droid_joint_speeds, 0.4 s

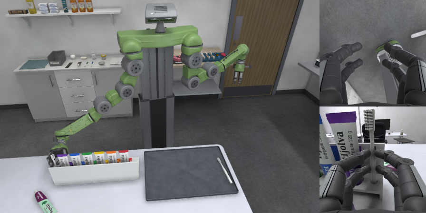R joints 76 24 31 16 122 -90 8, 457 -691 107, 100 -2 0, -2 -100 -2, 5, tips 18 -10 146, 18 11 146, -18 13 146, -18 -11 147. L joints 102 1 94 20 65 -154 112, -16 647 188, 0 0 -100, 86 -51 0, 40, tips 18 28 147, 18 -28 147, -18 -28 146, -18 28 147. Torso joints 774. Base. Camera 1390 -365 1005, -81 21 -55, 26 97 -1

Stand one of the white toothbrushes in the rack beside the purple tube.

[0.00, -0.07, 0.06, 0.03, -0.01, 0.05, 0.00, 0.91, 0.000, -0.010, 0.001, 0.000, 0.010, 0.001, 0.000, 0.009, 0.001, 0.000, -0.010, 0.001, 0.00, 0.00, 0.00, 0.00, 0.00, 0.00, 0.00, 0.68, 0.000, 0.000, 0.000, 0.000, 0.000, 0.000, 0.000, 0.000, 0.000, 0.000, 0.000, 0.000, 0.000, 0.000, 0.000, 0.000]
